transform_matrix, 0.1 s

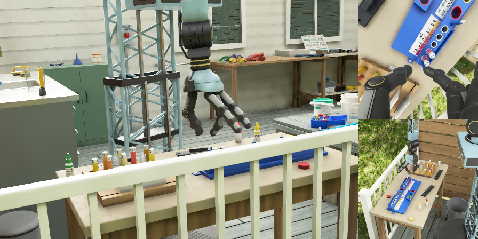R 531 -265 138, 7 1 -100, 98 20 7, 25, tips 0 -25 176, 30 122 159, 0 23 178, -30 121 160. Camera 1372 -1140 432, -72 66 -21, 68 73 -5
matrix: -0.200 0.978 0.066 0.531 0.980 0.199 0.013 -0.265 0.000 0.067 -0.998 0.138; gripper: 0.025; thumb: 0.000 -0.025 0.176; index: 0.030 0.122 0.159; middle: 0.000 0.023 0.178; ring: -0.030 0.121 0.160

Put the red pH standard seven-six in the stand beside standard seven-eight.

matrix: -0.200 0.978 0.066 0.479 0.980 0.199 0.014 -0.303 0.001 0.067 -0.998 0.139; thumb: 0.000 -0.026 0.176; index: 0.030 0.124 0.158; ring: -0.030 0.124 0.158
